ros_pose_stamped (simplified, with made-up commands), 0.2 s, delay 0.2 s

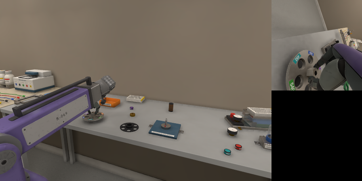R 592 87 45, 36 14 -92, -38 93 -1, 4, tips 15 29 121, 16 63 122, 7 33 80, -8 30 73, -17 31 64. Base. Camera -132 -501 431, 88 38 -27, 40 -92 0
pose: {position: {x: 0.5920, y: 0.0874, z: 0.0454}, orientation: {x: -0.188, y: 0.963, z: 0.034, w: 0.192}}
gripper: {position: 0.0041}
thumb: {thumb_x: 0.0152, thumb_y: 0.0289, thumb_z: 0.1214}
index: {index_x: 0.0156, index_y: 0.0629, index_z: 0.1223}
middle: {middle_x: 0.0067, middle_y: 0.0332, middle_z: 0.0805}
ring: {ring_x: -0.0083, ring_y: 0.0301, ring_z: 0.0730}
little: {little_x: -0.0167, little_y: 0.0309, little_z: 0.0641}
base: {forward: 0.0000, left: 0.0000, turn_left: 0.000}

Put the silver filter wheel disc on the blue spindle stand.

pose: {position: {x: 0.5978, y: 0.0801, z: 0.0844}, orientation: {x: -0.062, y: 0.967, z: 0.012, w: 0.248}}
gripper: {position: 0.0000}
thumb: {thumb_x: 0.0163, thumb_y: 0.0431, thumb_z: 0.1167}
index: {index_x: 0.0173, index_y: 0.0495, index_z: 0.1187}
middle: {middle_x: 0.0068, middle_y: 0.0317, middle_z: 0.0742}
ring: {ring_x: -0.0083, ring_y: 0.0288, ring_z: 0.0680}
little: {little_x: -0.0157, little_y: 0.0300, little_z: 0.0591}
base: {forward: -0.0001, left: 0.0001, turn_left: 0.000}
